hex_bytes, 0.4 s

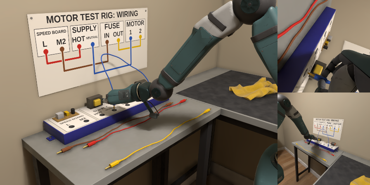R -99 378 930, -31 40 86, -95 -6 -31, 1, tips 19 34 106, 19 56 108, 6 45 62. Base. Camera 459, 0 35 94, 100 0 0

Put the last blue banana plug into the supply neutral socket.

8597FC828800800800FFF800800800800800800800800800800800800
